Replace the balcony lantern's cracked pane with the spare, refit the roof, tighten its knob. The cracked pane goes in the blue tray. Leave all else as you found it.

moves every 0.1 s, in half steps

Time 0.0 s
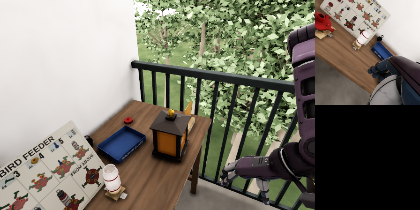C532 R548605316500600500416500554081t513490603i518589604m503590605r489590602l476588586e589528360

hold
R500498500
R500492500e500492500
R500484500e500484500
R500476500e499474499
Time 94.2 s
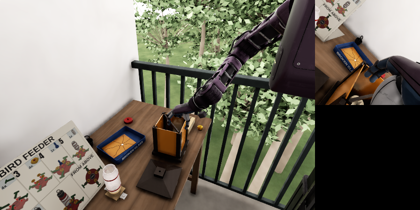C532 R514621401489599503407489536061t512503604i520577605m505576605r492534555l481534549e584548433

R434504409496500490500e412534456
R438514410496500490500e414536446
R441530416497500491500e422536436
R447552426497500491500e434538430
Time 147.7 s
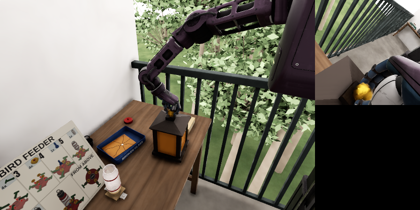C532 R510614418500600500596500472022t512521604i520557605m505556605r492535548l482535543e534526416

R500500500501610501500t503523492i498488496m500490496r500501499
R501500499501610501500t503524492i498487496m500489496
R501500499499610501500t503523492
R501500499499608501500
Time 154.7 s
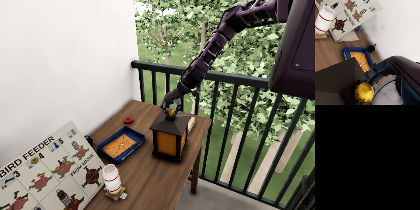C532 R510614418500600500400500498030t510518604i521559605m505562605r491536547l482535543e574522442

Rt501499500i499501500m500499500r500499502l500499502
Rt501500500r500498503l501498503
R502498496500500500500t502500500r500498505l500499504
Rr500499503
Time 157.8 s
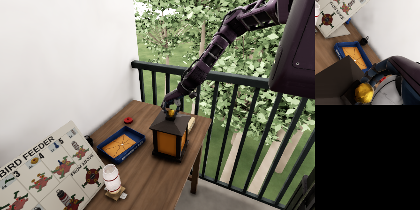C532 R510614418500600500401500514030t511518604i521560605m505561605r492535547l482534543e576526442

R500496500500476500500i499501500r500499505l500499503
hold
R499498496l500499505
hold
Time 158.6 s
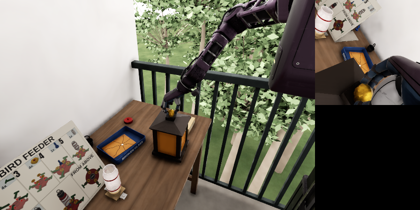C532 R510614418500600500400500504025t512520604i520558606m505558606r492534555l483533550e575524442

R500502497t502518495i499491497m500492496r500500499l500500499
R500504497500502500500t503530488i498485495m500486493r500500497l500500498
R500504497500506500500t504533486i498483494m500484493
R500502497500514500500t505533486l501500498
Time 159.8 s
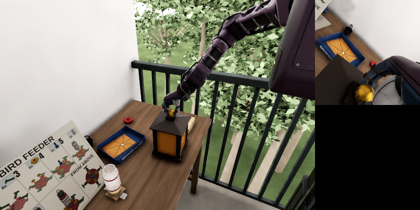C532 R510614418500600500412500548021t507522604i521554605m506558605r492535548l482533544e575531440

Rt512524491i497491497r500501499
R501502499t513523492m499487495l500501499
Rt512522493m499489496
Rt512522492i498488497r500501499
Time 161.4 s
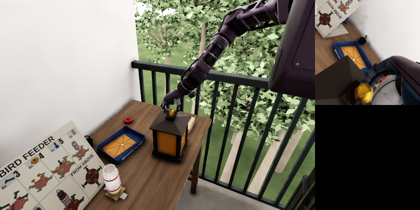C532 R510614418500600500402500522030t512518604i520560605m505560605r492533553l482533548e576526441

hold
R499500499t501504500i500496500
Rt501504499i500498500m500497499
Rt502518495i499493498m500492497r500500498l500500499
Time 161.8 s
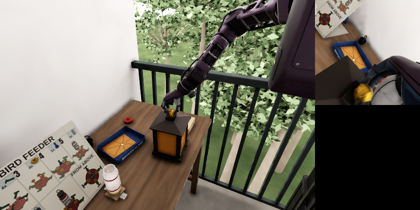C532 R510614418500600500402500522025t512520604i520557605m505557605r492534555l482533550e576526441

R500502497t503530489i498487496m500486494l501500498
R500504497500504500500t504533486i498484495m500484493r500500497
R499502499500512500500t503530488i498485496l501500498
R499502499501522499500t503531487i498485495m499484493r500500498l500500498
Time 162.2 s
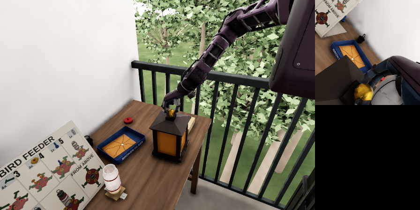C532 R510614418500600500404500527022t512522604i520556605m506557605r492534552l483533548e576527441

R499502499501530499500t503533486i498484495m498483493r500500498l500500498
R500502500500534500500t504531487i498486495m498484493r500500498l500500498
R500502500500536500500t506530488i498487496m499485494r500500498
R500502500500538500500t506527489i497489496m501487494r500500498l500501498e486516491
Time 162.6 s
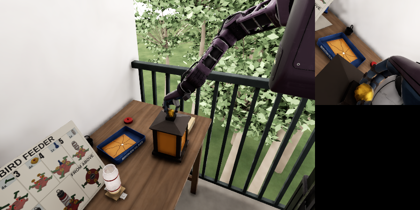C532 R510614418500600500412500548021t509522604i521555605m504556605r492533550l482533545e575531440

R500502500500538500500t507525491m501488496r499500498
R501502499501536499500t509524492i497490497r499501498l500501498
R501502499501522499500t510523492i498491497
R501502499500510500500t512522493m500488495l500501499
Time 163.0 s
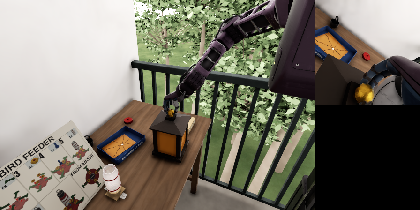C532 R510614418500600500423500564021t506523603i521555605m505557605r491534548l482534543e573533438

Rt513521493r500501499
Rt513520494
R501502499t513520494m499489496r500501499
Rt507510498i498496499m499494498
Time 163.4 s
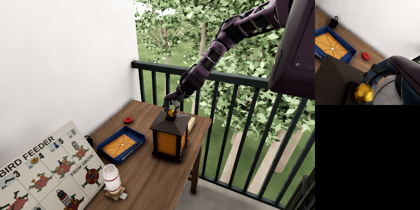C532 R510614418500600500423500564021t507522604i521555605m505557605r492535547l482535543e573533438

Rt499500500i500499500m500500501r500499500
Rt499498500i500502500m500502500
Rt500496500i500504500m500504500
Rt502489500i500511500m500510499r500500502l500500501
Rt504478500i500524499m500522499r500501504l500500503
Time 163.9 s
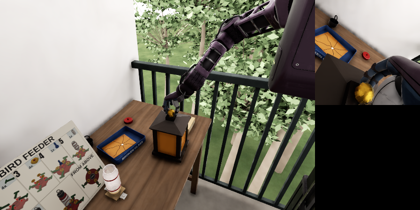C532 R510615418500600500424500565031t507518604i522560605m505562605r492534548l482535543e573533438

Rt505471499i499530499m500528500r500500504l500499503
Ri498522499l501498504
Rt503488499i498510499r500498503l500499503
Rr500499503l500500502
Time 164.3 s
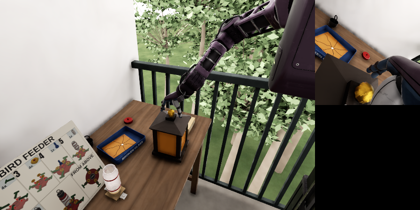C532 R510615418500600500424500565081t511490603i520589604m505589606r492534552l482533547e573534438

Rl500500501
Rl500500501
Rr500500501
Rl500500501
Rr500501501
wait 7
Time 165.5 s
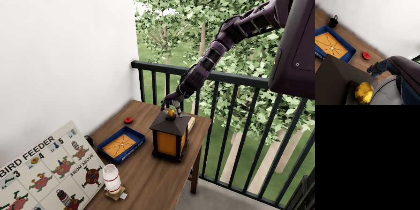C532 R510615418500600500424500565081t512490603i520589604m505590605r492534555l482533549e573533438

R499484499
R499456499
R507436493500494500500
R522428485500482500500e532454522
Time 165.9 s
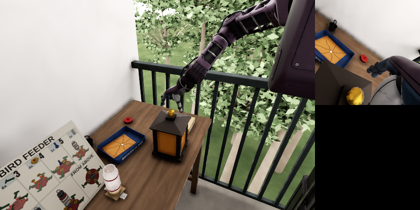C532 R511606418500600500422500562081t512490603i520589604m505590605r492534555l482533549e575530440

R535438476500472500500e539454521
R542450472500466500500
R543460470500464500500
R542464472501464499500
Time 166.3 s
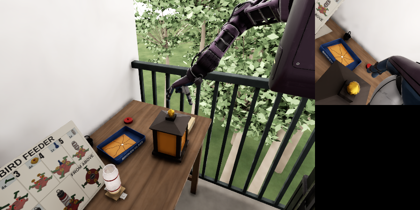C532 R519596413500600500409500542081t512490603i520589604m505590605r492534555l482533549e584522444

R538468476500468500500
R532472478500472500500
R520482484499482499500
hold
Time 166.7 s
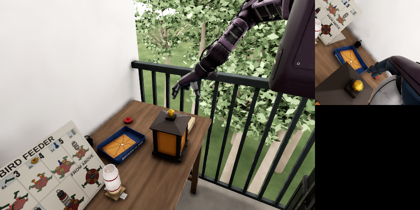C532 R525591409500600500404500527081t512490603i520589604m505590605r492534555l482533549e591518445

R502498496
R500500497500500500500
hold
hold
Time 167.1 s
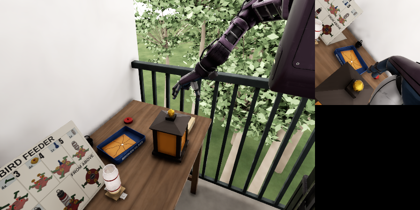C532 R525591409500600500404500526081t512490603i520589604m505590605r492534555l482533549e592517445

hold
hold
hold
hold
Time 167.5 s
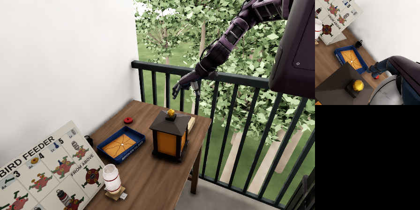C532 R525591409500600500404500526081t512490603i520589604m505590605r492534555l482533549e592517445

hold
hold
hold
hold
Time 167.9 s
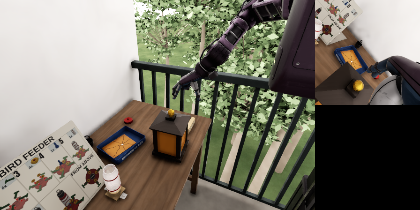C532 R525591409500600500404500526081t512490603i520589604m505590605r492534555l482533549e592517445

done
